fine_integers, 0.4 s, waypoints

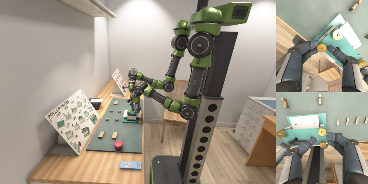R 462 -124 1002, 0 -1 -100, 2 -100 1, 29, tips 0 -24 146, 12 22 146, -12 22 147. L 421 16 967, -1 0 -100, 64 -77 0, 24, tips 0 24 145, 12 -18 147, -12 -17 146. Base. Camera 377 961 1510, 3 -93 -37, -100 -4 3
46240,-12356,100214,31347,377,75,2886,0,-2358,14583,1152,2245,14637,-1152,2230,14653,42085,1574,96717,29534,10676,-151,2437,0,2398,14494,1152,-1778,14660,-1151,-1721,14590,0,0,0

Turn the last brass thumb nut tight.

47100,-12340,96873,31279,3059,32,2435,0,-1892,14583,1152,1845,14637,-1151,1830,14653,42154,1547,96587,29449,10781,-3,630,0,944,14007,1151,-542,14269,-1152,-661,14264,-3,4,2
